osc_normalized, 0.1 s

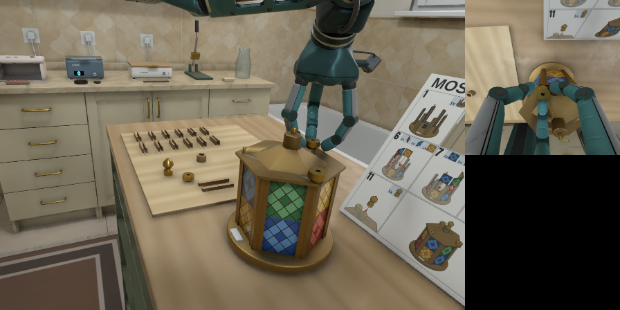R 437 -405 160, 1 0 -100, -79 -61 -1, 30, tips 0 -23 153, 20 12 153, -20 11 152. Base. Camera -6 -637 324, 68 63 -39, 70 -71 7

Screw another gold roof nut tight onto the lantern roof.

[0.001, -0.001, -0.002, 0.000, 0.000, -0.007, 0.62, 0.000, 0.023, 0.002, -0.011, -0.008, 0.000, 0.010, -0.008, -0.001, 0.000, 0.000, 0.000]
